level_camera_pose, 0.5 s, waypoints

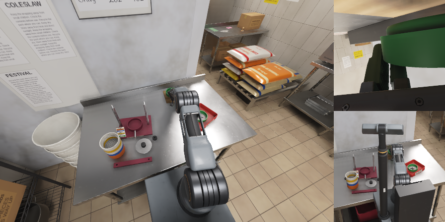R 91 670 818, 22 52 82, -97 0 26, 7. Base. Head -18 48. Camera 747, 0 75 66, 100 0 0
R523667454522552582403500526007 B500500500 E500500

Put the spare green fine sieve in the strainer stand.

R503668421522552582403500526000
